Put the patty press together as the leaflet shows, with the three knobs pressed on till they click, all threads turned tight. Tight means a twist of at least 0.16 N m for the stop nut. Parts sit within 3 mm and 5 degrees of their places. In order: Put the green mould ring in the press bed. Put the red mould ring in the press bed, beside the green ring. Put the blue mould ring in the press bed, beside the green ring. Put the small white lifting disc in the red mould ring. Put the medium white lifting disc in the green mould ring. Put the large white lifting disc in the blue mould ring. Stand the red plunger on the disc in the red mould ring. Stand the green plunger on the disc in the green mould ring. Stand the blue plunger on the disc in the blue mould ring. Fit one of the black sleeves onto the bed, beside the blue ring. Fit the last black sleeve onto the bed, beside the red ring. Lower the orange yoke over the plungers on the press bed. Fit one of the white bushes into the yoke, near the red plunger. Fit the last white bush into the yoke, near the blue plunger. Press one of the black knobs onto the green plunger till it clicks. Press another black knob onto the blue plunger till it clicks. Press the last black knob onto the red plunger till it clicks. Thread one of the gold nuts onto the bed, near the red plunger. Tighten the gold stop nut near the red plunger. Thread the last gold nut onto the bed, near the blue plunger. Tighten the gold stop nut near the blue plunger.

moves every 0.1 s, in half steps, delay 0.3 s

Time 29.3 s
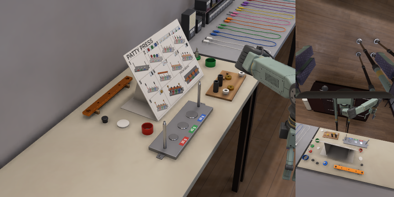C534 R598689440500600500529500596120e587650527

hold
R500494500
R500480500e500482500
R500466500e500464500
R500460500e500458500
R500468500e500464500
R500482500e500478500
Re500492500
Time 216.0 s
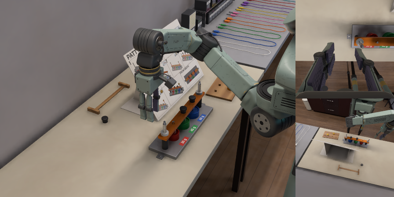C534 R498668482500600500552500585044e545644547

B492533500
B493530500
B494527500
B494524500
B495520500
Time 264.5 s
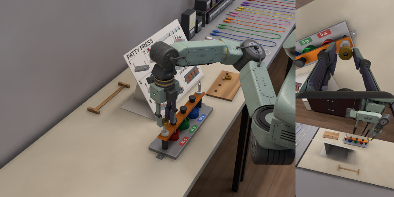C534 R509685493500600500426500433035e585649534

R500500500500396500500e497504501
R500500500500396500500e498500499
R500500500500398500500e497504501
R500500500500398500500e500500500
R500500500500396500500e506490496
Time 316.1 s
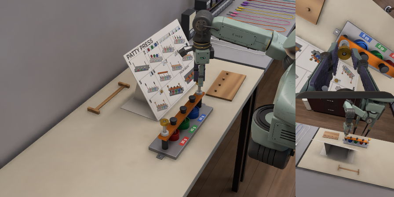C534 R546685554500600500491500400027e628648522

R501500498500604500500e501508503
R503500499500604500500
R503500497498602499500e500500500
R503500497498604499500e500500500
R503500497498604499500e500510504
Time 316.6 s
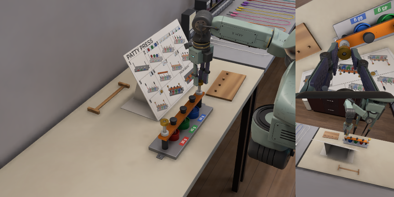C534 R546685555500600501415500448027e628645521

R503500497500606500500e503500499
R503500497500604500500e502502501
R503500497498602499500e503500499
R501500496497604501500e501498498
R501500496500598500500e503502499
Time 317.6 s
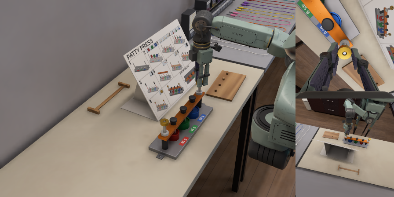C534 R547685555500600501465499594028e628644520

R500500496497512501500
R500500496497520501500
R498500495500516500500
hold
hold
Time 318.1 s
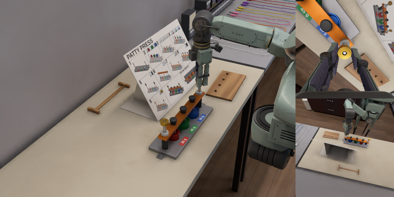C534 R547685555500600500472500596027e628644520

R498500495497512501500e501504503
R498500495497520501500e500512506
R500500496499518502500
hold
hold
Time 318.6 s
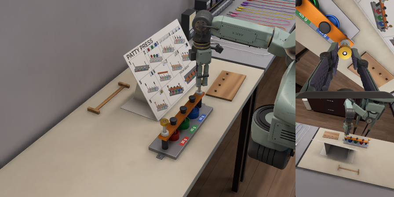C534 R547685555500600500481500598027e628643520

R500500500500500500500
hold
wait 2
R501500498500500500510
R501500498500500500509
hold
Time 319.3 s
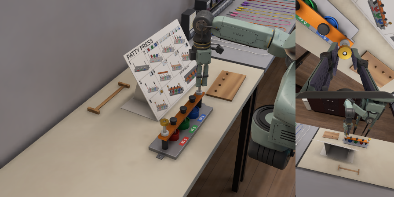C534 R547685555500600501486499599027e628644520

hold
R499498502
R498486499498502499500
R500472496498502499523e492498503
R510452491500500500500e497502503
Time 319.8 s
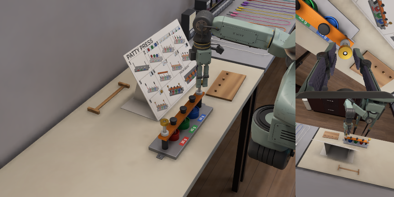C534 R547685555500600501486499599036e628644520

R523438485500496500500e506498496
R542436475500494500500e522490483
R558446466e540490468
R566460461500496500500
R564474460499494497500
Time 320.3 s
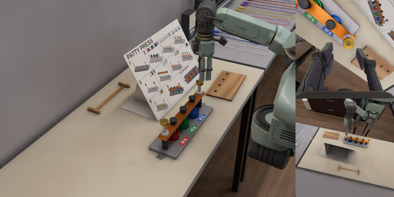C534 R549675553500600500485500599050e628644520

R546492470
R529508481498498499500
R514510490
hold
hold
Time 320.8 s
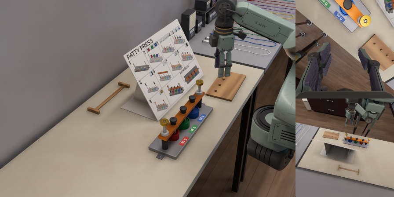C534 R565666543500600501481500598059e639643511

hold
hold
hold
hold
hold
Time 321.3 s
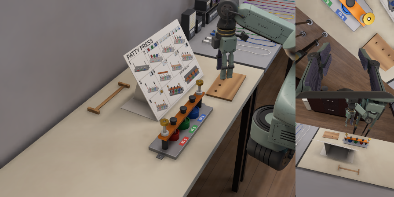C534 R566667542500600500481500598059e641644510

hold
hold
hold
hold
hold
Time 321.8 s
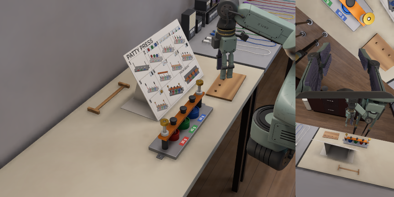C534 R566667542500600500481500598059e641644510

done
